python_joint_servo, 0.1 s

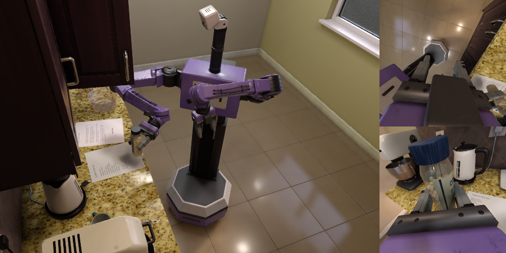R joints 87 69 82 138 -31 108 62, 533 -276 1125, 91 -35 -23, -35 -94 0, 52. L joints 134 12 69 82 86 126 -122, 457 42 1234, -5 21 -98, 66 -73 -19, 61. Torso joints 814. Camera 1444 147 2147, -73 -14 -67, -24 97 6
right.servo_j([1.515, 1.197, 1.423, 2.408, -0.540, 1.893, 1.079])
right.gripper.move(0.052)
left.servo_j([2.345, 0.212, 1.204, 1.427, 1.501, 2.194, -2.135])
left.gripper.move(0.061)
torso.move(0.814)

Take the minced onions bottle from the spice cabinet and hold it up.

right.servo_j([1.441, 1.052, 1.344, 2.430, -0.653, 1.827, 1.153])
right.gripper.move(0.042)
left.servo_j([2.236, 0.091, 1.295, 1.322, 1.525, 2.065, -2.221])
